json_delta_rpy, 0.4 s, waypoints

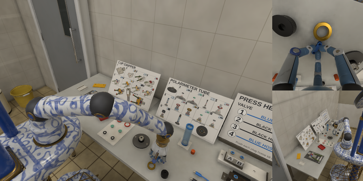R 378 -457 816, 2 9 -100, 32 94 9, 11, tips 0 -15 147, 11 8 146, -10 7 146. Base. Camera -117 -667 1631, 66 49 -57, 61 -79 2

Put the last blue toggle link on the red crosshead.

{"arm": {"position": {"x": 0.0, "y": 1.7, "z": 0.7}, "rotation": {"roll": 0.0, "pitch": 0.0, "yaw": -0.8}, "grip": 0.00, "thumb": {"thumb_x": 0.0, "thumb_y": 9.6, "thumb_z": -4.7}, "index": {"index_x": -9.6, "index_y": -7.2, "index_z": -5.7}, "middle": {"middle_x": 8.7, "middle_y": -7.7, "middle_z": -5.8}}, "base": {"forward": -0.2, "left": -0.3, "turn_left": 0.0}}
